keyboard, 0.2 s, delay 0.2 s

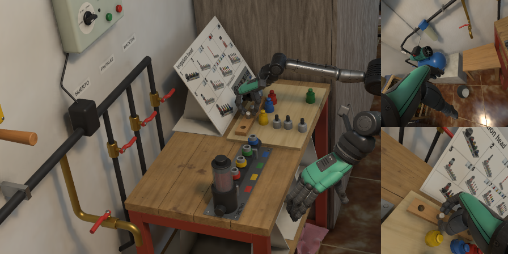R 77 1155 1865, -3 100 0, -90 -2 44, 22, tips 15 28 124, 24 65 125, 7 65 125, -10 40 66, -21 39 59. L 178 895 1040, 0 100 0, 99 0 15, 96, tips 15 12 123, 21 -106 124, 4 -106 125, -13 -107 122, -28 -104 102. Base. Camera 1970, -6 54 84, 99 11 0

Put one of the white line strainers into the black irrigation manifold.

R> f1 x12 thumb 0 4 0 index 0 -2 0 middle 0 -3 0
